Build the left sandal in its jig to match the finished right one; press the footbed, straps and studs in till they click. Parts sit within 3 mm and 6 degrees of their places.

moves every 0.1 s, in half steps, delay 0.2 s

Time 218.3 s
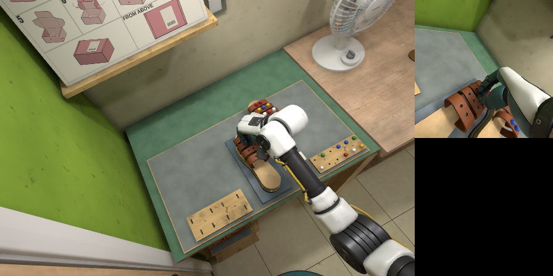C561 R506695347495600504418494556005t515535625i523555625m506556625r490543558l478541553e562667264

hold
R499498498l501499501
Rt499504499i500499499m499497498
Rt500501500i500499500m500499500l500500499
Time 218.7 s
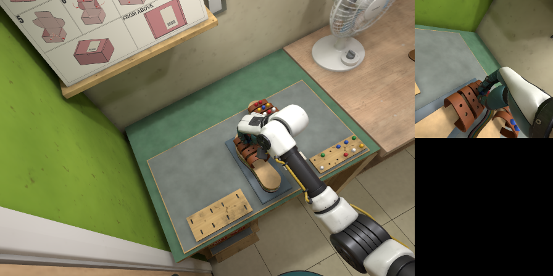C561 R506695347495600503418494556005t515535624i524555626m507556625r490542559l479541553e562667264

R499496498t500499500i500501500m500501500l500501499
Rt500497500i500503500m501503500
R499494496t500495500i500505500m500505500
R499486496497500495500i500505500
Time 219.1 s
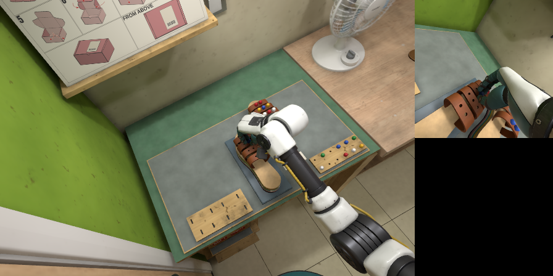C561 R506695347495600503418494556007t516534625i524555626m507557626r490542559l478541553e562667264

R498478494493500490500
R497480495494500492500t500495500
Rt500495500
Rt500498500i500502500m500501500l500499501
